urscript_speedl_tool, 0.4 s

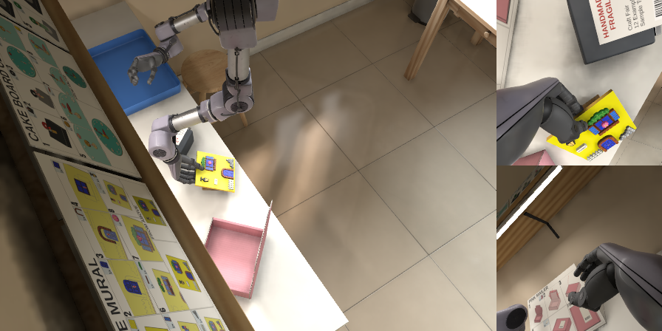R -354 1325 1120, 5 6 -100, -95 -31 -6, 30, tips 15 25 125, 22 69 125, 5 69 125, -13 70 122, -33 71 109. L -146 1495 842, 86 51 0, 51 -86 0, 1, tips 14 -34 123, 21 -50 125, 5 -50 124, -11 -50 121, -31 -62 109. Base. Camera 1566, 2 87 50, 100 -2 0

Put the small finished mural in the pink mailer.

speedl(in_tool([0.000, 0.000, 0.000, 0.00, 0.00, 0.00]), a=5) # right
rq_move(176) # right
set_thumb([0.000, 0.000, 0.000]) # right
set_index([0.000, 0.000, 0.000]) # right
set_middle([0.000, 0.000, 0.000]) # right
set_ring([0.000, 0.000, 0.000]) # right
set_little([0.000, 0.000, 0.000]) # right
speedl(in_tool([-0.100, 0.103, -0.019, 0.06, -0.42, 0.26]), a=5) # left
rq_move(255) # left
set_thumb([0.000, 0.000, 0.000]) # left
set_index([0.000, 0.003, -0.002]) # left
set_middle([0.000, 0.000, 0.000]) # left
set_ring([0.000, 0.000, 0.000]) # left
set_little([0.001, 0.005, 0.000]) # left
set_base([0.000, 0.000, 0.000])
